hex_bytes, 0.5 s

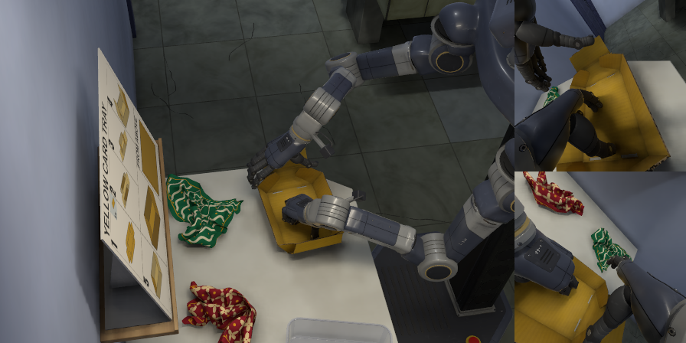R 86 1384 1071, 11 99 5, -94 12 -31, 96, tips 15 -36 107, 21 129 107, 4 129 108, -13 128 106, -32 123 86. L 135 1468 983, -1 100 0, 51 1 -86, 72, tips 15 0 124, 22 -88 125, 6 -86 125, -10 -41 65, -22 -39 59. Base. Camera 1484, 1 79 62, 100 -1 0

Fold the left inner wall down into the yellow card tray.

80788BABE80281C7F900080080080080080080080080080080080080080380C7EF800800800800800800445800800800800800800800800800800800800800800800800800800
